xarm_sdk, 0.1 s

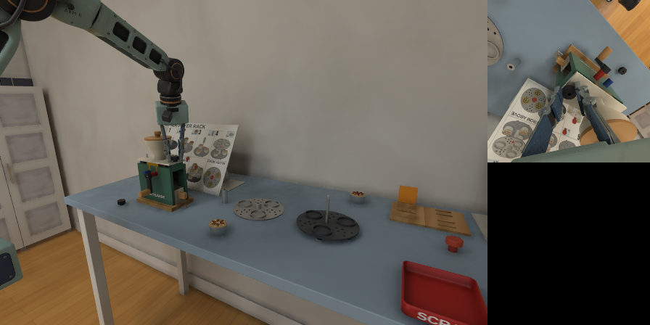R 565 -91 190, 18 20 -96, -75 67 -1, 26. Base. Camera -80 -693 373, 86 45 -25, 46 -89 -2
arm.set_servo_cartesian([564.7, -91.1, 189.7, -179.7, 15.5, -131.7])
arm.set_gripper_position(157)
base.move(0.0, 0.0, 0.0)

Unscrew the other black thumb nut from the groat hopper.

arm.set_servo_cartesian([567.8, -92.1, 189.7, -179.5, 15.3, -101.8])
arm.set_gripper_position(109)
base.move(-0.1, 0.0, 0.0)
